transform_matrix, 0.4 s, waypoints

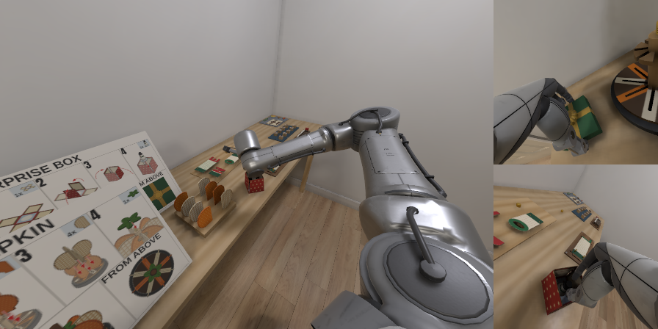R 603 -363 71, 2 -1 -100, 50 -86 2, 11, tips 15 30 134, 17 67 136, 7 48 75, -11 44 67. L 508 579 19, 0 0 -100, -82 -57 0, 51, tips 11 -5 133, 16 -97 135, 6 -47 79, -11 -44 70. Base. Camera 131 -44 513, 72 -41 -56, -50 -87 0
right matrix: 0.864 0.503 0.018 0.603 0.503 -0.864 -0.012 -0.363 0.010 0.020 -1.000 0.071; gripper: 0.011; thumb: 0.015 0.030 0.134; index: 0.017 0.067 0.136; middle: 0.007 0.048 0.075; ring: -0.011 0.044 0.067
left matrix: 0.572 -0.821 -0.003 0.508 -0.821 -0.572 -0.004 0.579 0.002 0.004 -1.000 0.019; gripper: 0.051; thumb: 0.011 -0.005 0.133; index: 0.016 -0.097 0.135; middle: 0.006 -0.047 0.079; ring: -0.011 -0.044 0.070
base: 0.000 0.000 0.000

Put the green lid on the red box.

right matrix: 0.864 0.503 0.018 0.610 0.503 -0.864 -0.013 -0.331 0.009 0.020 -1.000 0.135; gripper: 0.010; thumb: 0.015 0.032 0.134; index: 0.017 0.068 0.136; middle: 0.006 0.047 0.080; ring: -0.011 0.043 0.072
left matrix: 0.559 -0.829 0.002 0.507 -0.829 -0.559 -0.003 0.579 0.004 0.000 -1.000 0.019; gripper: 0.035; thumb: 0.011 -0.018 0.133; index: 0.017 -0.083 0.133; middle: 0.006 -0.047 0.074; ring: -0.011 -0.044 0.066
